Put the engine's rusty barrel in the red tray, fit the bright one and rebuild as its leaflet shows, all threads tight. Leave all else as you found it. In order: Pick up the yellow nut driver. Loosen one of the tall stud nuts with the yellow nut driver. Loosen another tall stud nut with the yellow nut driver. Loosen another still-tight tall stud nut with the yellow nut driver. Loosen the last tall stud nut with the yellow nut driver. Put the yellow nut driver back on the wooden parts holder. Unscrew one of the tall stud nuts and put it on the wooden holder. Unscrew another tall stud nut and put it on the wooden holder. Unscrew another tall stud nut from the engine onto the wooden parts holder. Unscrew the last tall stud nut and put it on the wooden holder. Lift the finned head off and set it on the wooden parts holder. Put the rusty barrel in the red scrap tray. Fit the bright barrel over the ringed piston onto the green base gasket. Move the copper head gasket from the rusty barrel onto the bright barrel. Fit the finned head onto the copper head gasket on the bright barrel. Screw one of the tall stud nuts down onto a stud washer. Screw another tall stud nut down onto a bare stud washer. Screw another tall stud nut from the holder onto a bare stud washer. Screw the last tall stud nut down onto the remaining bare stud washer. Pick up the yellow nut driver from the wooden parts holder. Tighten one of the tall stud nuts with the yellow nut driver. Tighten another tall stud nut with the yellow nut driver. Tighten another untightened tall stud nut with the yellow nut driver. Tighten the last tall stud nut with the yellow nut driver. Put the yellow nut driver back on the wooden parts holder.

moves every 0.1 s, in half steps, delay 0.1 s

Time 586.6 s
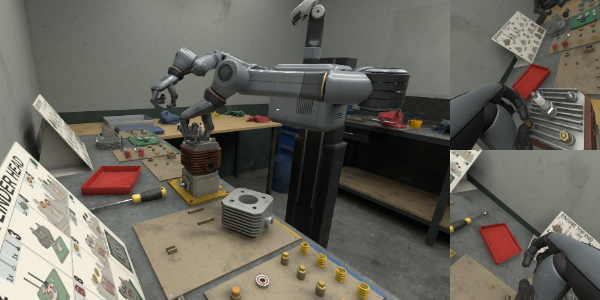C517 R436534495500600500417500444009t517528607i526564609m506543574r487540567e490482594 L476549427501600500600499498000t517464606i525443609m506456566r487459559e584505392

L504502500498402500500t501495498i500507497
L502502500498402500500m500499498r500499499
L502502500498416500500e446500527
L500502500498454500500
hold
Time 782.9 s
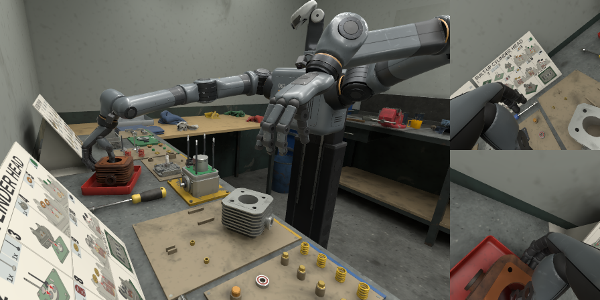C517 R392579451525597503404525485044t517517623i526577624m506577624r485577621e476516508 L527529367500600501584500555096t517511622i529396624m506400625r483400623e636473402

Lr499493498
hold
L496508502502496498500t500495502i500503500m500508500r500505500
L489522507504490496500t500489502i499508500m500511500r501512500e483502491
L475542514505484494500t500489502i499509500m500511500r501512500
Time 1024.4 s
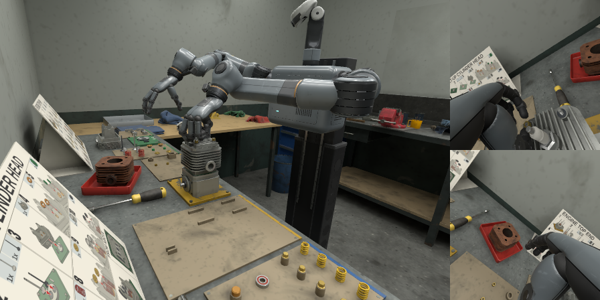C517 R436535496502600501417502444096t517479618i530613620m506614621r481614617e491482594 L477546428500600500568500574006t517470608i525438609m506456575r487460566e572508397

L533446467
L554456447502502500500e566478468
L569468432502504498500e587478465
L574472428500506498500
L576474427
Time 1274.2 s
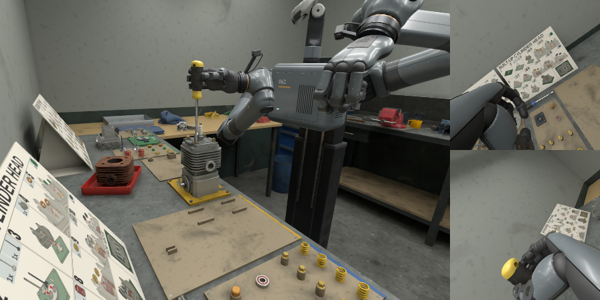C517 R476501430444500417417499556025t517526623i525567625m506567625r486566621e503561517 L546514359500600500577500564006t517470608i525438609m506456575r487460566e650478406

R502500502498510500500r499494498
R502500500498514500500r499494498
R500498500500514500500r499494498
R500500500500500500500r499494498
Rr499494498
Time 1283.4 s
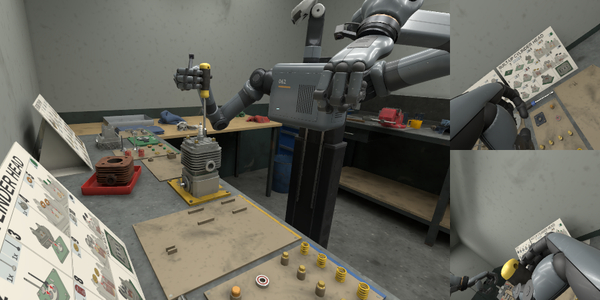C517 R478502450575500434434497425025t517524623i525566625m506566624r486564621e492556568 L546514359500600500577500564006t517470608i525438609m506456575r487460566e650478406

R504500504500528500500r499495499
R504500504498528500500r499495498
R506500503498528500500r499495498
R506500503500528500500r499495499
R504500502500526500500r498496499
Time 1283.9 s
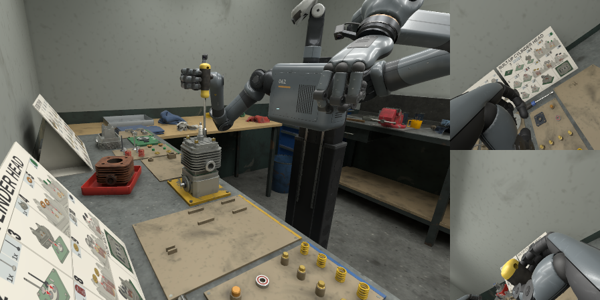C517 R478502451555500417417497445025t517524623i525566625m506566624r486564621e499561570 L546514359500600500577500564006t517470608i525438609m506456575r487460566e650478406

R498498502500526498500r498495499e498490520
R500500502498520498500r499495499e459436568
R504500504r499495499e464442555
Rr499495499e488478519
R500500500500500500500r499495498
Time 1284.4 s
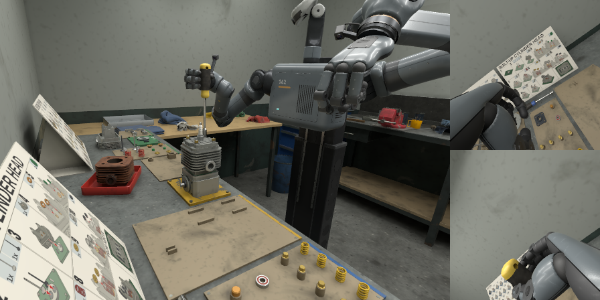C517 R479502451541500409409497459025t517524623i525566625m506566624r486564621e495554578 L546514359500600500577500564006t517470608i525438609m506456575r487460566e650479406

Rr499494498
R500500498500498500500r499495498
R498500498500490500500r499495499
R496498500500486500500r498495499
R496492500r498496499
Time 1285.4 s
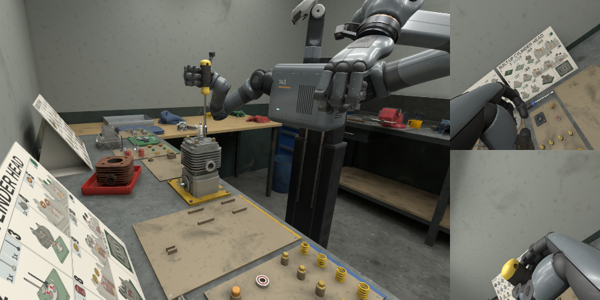C517 R479498450550503414414498450025t517524623i525566625m506566624r486565621e485540581 L547514359500600500577500564006t517470608i525438609m506456575r487460566e650479406

R496502452526466500500r499494498
R492504454526468498500r499495499e447378468
R493502466522468496500r499495499
R498500478514466497500r499495498
R501500488508466495500r499494498
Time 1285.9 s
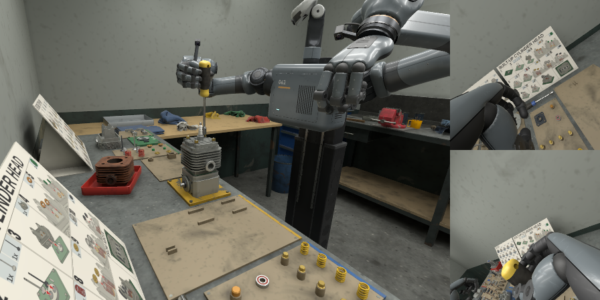C517 R479499439574517435433512427025t516524623i525566625m506566624r486565621e473518572 L547515359500600500577500564006t517470608i525438609m506456575r487460566e650479406

R497500492503466494500r499494498
R497500492501466492500r499495499
R497500492501466492500r499495499
R497500492501466492500r499495499
R500498494500470494500r499494498
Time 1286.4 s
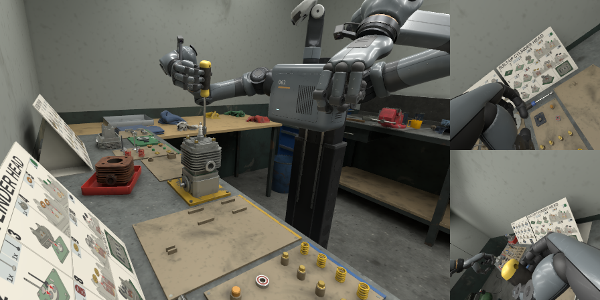C517 R479500438592512462461518410025t516524623i525566625m506566624r486565621e470526555 L546514359500600500577500564006t517470608i525438609m506456575r487460566e650479406

R500500498500482496500r499494498
R500500500r499494498
Rr499495498
Rt507545480r499495498
R500498500500502500500r499495499
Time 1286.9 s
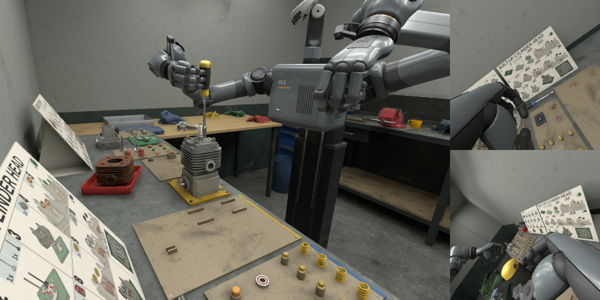C517 R479500437596509473472519406025t516524623i525566625m506566624r486565621e470527551 L546514359500600500577500564006t517470608i525438609m506456575r487460566e650479406

R498496500502508500500r498495499
R496496502502512500500t507545479r498495499
R494498504502516500500r499495498e501486530
R495500506502516500500r499495498
R495500506502516500500r499495498
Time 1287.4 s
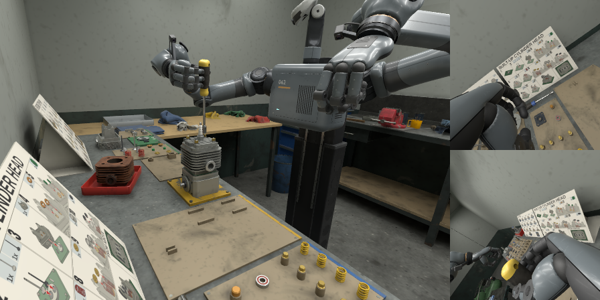C517 R478499437593510465464520409025t516524623i525566625m506566624r486565621e470526555 L546514359500600500577500564006t517470608i525438609m506456575r487460566e650479406

R496500502502514498500m500486495r498495499
R498500500r498496499
Rr498496499
Rr498495499
Rm500486494r498495499
R500500502r498495499
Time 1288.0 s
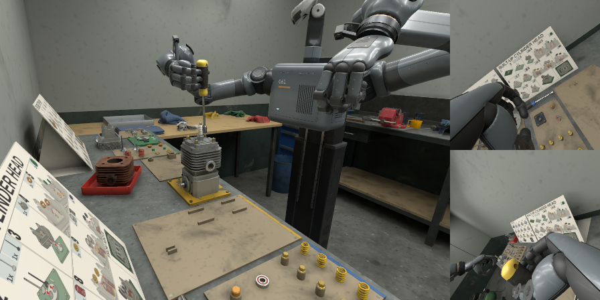C517 R477499438590509457456521413025t517524623i525566625m506566624r486565621e471524560 L546514359500600500577500564006t517470608i525438609m506456575r487460566e650478406

R498504502r499494498
R498506502r499494498
R500506500r499495498
R500506500r498495499
Rr498495499
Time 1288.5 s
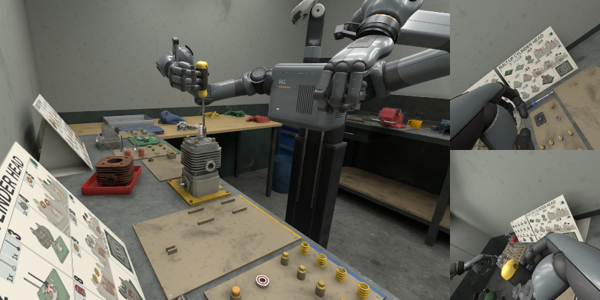C517 R477501438590509457456521413025t517524623i525566625m506566624r486565621e471525560 L546514359500600500577500564006t517470608i525438609m506456575r487460566e650478406

R500502500500496500500r498495499
R500502500500482496500r499495498
R498502498501470492500r499495498
R498502496501464492500r499495498
R498502496499464492500i498474489r498495499
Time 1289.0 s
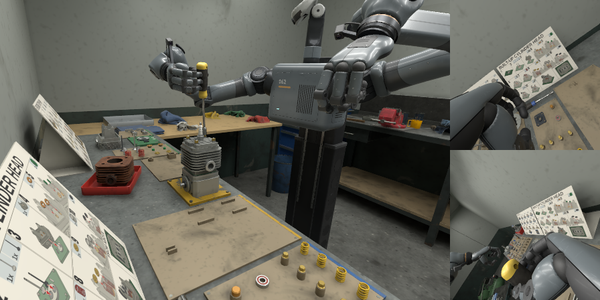C517 R477501438597505475474523406025t516524623i525566625m506566624r486565621e470527551 L546514359500600500577500564006t517470608i525438609m506456575r487460566e650478406

R498502498499464492500r498495499
R500500504497468492500r498495499
R501498516490482497500r499494498
R501494530484494499500r499494498
R501494536480500500500r499494498
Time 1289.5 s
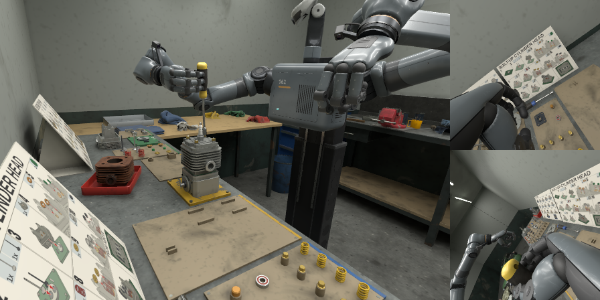C517 R477501440600500496496518402025t516524623i525566625m506566624r486565621e471528540 L547515358500600500577500564006t517470608i525438609m506456575r487460566e650478406

R501496536478500500500t508545479r499495498
R501498534478500502500r498495498
R502500526482500501500r498495499
R501500514r498495499
R500500506r498495499
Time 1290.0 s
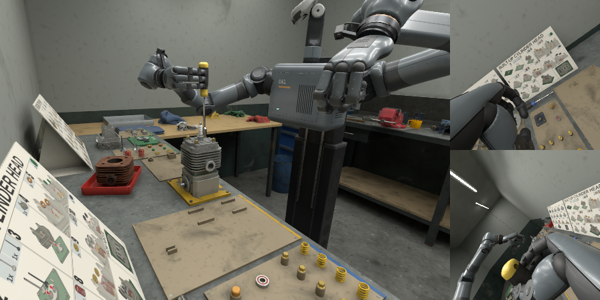C517 R477501449600500496496499400025t517524623i525566625m506566624r486565621e473535547 L546514359500600500577500564006t517470608i525438609m506456575r487460566e650478406

Rr498495498
R500500500500500500500r498495498
Rr498495498
Rr498495499
Rr498496499
Rr498496499e510522481
Rr498495499e523542464
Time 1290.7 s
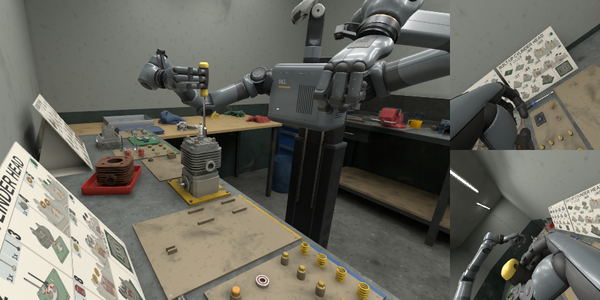C517 R477501449600500496496499400025t517524623i525566625m506566624r486565621e474537545 L546514359500600500577500564006t517470608i525438609m506456575r487460566e650478406

Rr498495499e527544458
Rr498495499e528540455
R502498500r498495498e530536451
Rr499495498e528528453
Rr498495499
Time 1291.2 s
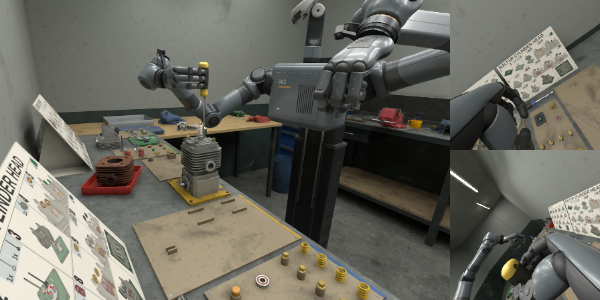C517 R477501449600500496496499400025t517524623i525566625m506566624r486565621e482548533 L546514359500600500577500564006t517470608i525438609m506456575r487460566e650478406

Rr498495499
Rr498495499
Rr498495499
Rr498495498
R500500502500502500500r499495498
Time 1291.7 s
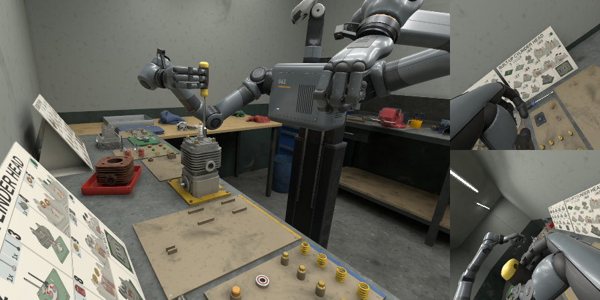C517 R477501449600500496496499400025t517524623i525566625m506566624r486565621e482548533 L546514359500600500577500564006t517470608i525438609m506456575r487460566e650478406

R500500504500514500500r499495498
R500500506500524500500r498495499
R503500510500528500500r498496499
R503500508500530500500r498495499e523532534
R502500506500528500500r498495499
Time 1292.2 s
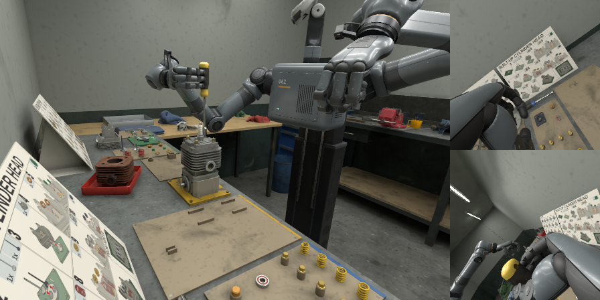C517 R477501450597500475475499403025t517524623i525566625m506566624r486565621e486554540 L546514359500600500577500564006t517470608i525438609m506456575r487460566e650478406

R502500506500528500500r498495499
R502502506500528500500r498495499
R502502506500528500500r499495498
R502502506500528500500r499495498
R504502506502530498500r499495498
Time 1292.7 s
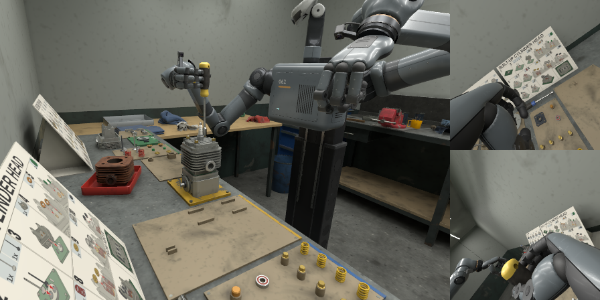C517 R477501450587500451451499413025t517524623i525566625m506566624r486565621e492560549 L547514359500600500577500564006t517470608i525438609m506456575r487460566e650478406

R504502504502530498500r498495499
R504502504500528500500r498495499
R504502506500528500500r498495499
R504502506502528500500r498495499
R504502504502528500500r498495499
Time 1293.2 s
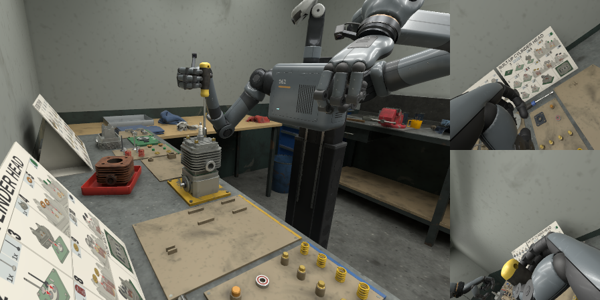C517 R478501451571500429429499429025t517524623i525566625m506566624r486565621e498564558 L547514359500600500577500564006t517470608i525438609m506456575r487460566e650478406

R504502504500530498500r499495498
R504502502500530498500r499494498
R504502502500526500500r499495498
R504502502500520500500r498495499
R500500502500518498500r498495499e514508503
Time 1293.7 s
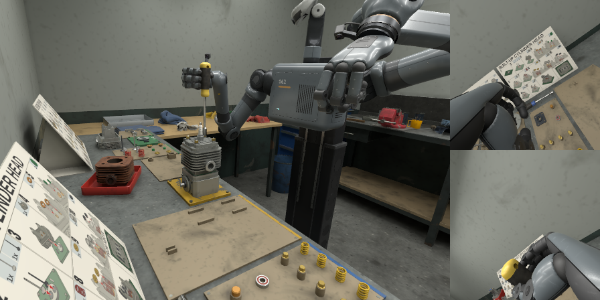C517 R478501451553500415415498447025t517524623i525566625m506566624r486565621e504568560 L547514359500600500577500564006t517470608i525438609m506456575r487460566e650478406

R494500502502520496500r498495499e469464561
R500502502500514498500r499495498e433414614
R506502503r499495498e449424587
Rr498495499e483470532
Rr498495499
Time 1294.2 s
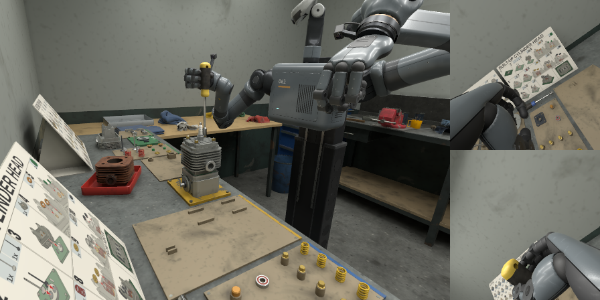C517 R479501452544500410410498456025t517524623i525566625m506566624r486565621e496556576 L546514359500600500577500564006t517470608i525438609m506456575r487460566e650478406

Rr498495499
Rr499494498
R498504500502494500500m500486495r499495498
R496504500502488500500r499495498
R496498500502490498500r498495499
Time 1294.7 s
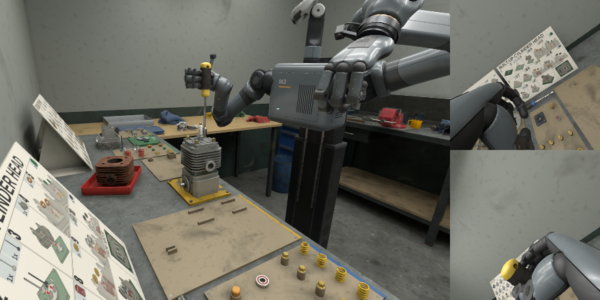C517 R479501452548500412412498452025t517524623i525566625m506566624r486565621e494552579 L547514359500600500577500564006t517470608i525438609m506456575r487460566e650478406

R496492498r498495499
R500486498r498495499
R502484498502498500500r498495499
R502488478512486501500r498495499
R498494454524472500500r498495499
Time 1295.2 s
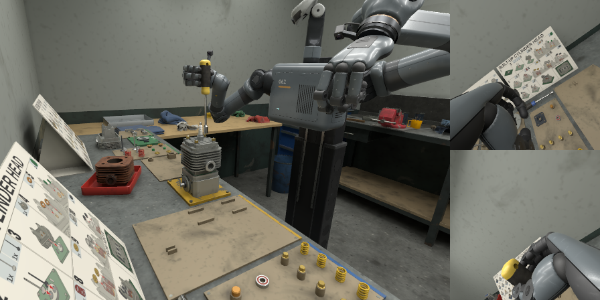C517 R479498449554503416416501446025t517524623i525566625m506566624r486565621e488545578 L547514359500600500577500564006t517470608i525438609m506456575r487460566e650478406

R493502442532466497500r499495498
R491504443534466497500r499495498
R495502460522466496500r499495498
R499500482509464493500r498496499
R498500494501464492500r498496499
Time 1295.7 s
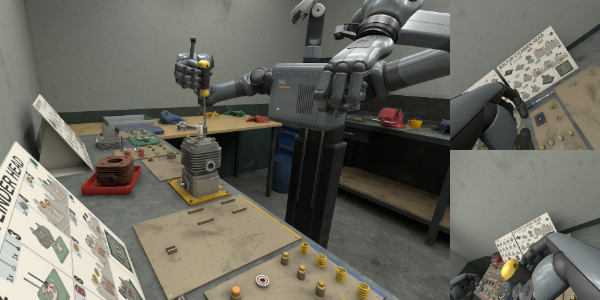C517 R478500438578516440438518424025t517524623i525566625m506566624r486565621e473528566 L547515359500600500577500564006t517470608i525438609m506456575r487460566e650478406

R496498496499464492500r498496499
R497500492501464492500r498495499
R499500490501466494500r498495499
R500500494500478496500r498495499
Rr499495499
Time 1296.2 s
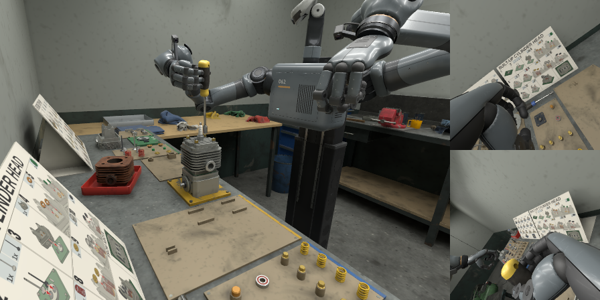C517 R478500437593510465464521409025t517524623i525566625m506566624r486565621e472532552 L546515359500600500577500564006t517470608i525438609m506456575r487460566e650478406

R500498502500498500500r499495498
Rr499495498
Rr499495498
Rr498496499
Rr498496499
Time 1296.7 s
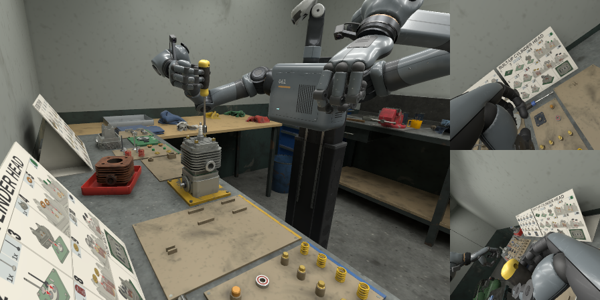C517 R478500437594510466465521409025t517524623i525566625m506566624r486564621e472532551 L546514359500600500577500564006t517470608i525438609m506456575r487460566e650478406

Rr498496499
R502500502r498495499
Rr498495499
Rr498495499
Rr499495498
Rr499495498
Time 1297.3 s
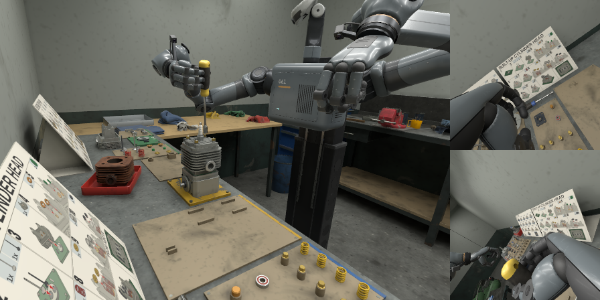C517 R478500437594510466465521409025t517524623i525566625m506566625r486565621e472532552 L546514359500600500577500564006t517470608i525438609m506456575r487460566e650478406

Rr499495498
R500502500500500502500r498496499
R498504500r498496499
R498506500r498496499
R500506500r498495499
